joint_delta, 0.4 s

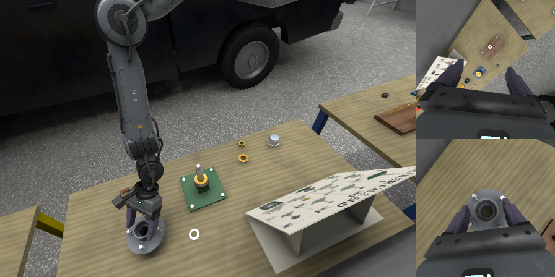R joints 5 78 -74 68 2 -22 -39, 244 -777 87, 30 -53 -79, -87 -49 0, 74. L joints -25 136 32 94 -69 39 -124, 518 386 634, 18 -10 -98, -94 -31 -14, 94. Torso joints 615. Base. Camera 545 -673 696, -58 34 -74, 58 81 -8

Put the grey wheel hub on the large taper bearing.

R511487486483504503500466 B500500500
